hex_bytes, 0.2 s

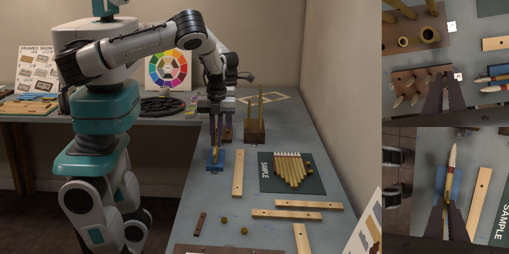R 75 552 1234, -1 100 0, 99 1 -14, 11. L 136 554 1411, 1 100 0, -14 0 -99, 10. Base. Camera 628, -1 37 93, 100 3 0

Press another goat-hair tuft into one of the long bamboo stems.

7FE7FE923800800800FFF89B7FC5F6800800800FFF800800800
